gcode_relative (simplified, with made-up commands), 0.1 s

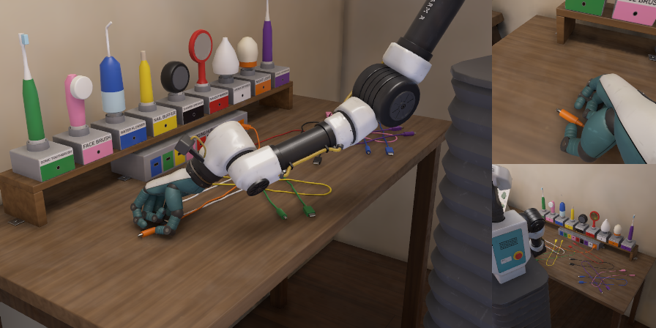R 574 -418 0, 48 16 -86, 32 -95 0, 13, tips 17 27 106, 18 67 107, 6 44 74, -10 40 65, -21 39 59. Base. Camera 985 489 533, -53 -76 -38, -82 57 -1

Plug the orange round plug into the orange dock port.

G91 G1 X0.0 Y0.0 Z0.0 A0.0 B0.0 C0.0 S5.8
